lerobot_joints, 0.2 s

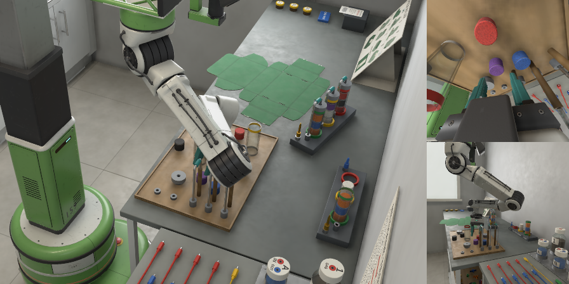R joints 27 64 -137 141 57 -94 67, 461 118 879, -17 -30 -94, 87 -50 0, 52. Torso joints 549. Base. Camera 938 -1114 2121, -26 71 -65, 92 38 6
{"j1.pos": 27.3, "j2.pos": 64.1, "j3.pos": -136.8, "j4.pos": 141.3, "j5.pos": 56.7, "j6.pos": -94.0, "j7.pos": 67.3, "grip.pos": 55, "t1.pos": 548.6, "forward.pos": 0.0, "left.pos": 0.0, "turn_left.pos": 0.0}

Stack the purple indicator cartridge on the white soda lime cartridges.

{"j1.pos": 27.4, "j2.pos": 63.9, "j3.pos": -137.3, "j4.pos": 140.6, "j5.pos": 56.1, "j6.pos": -93.5, "j7.pos": 67.0, "grip.pos": 55, "t1.pos": 548.6, "forward.pos": 0.0, "left.pos": -0.1, "turn_left.pos": 0.0}
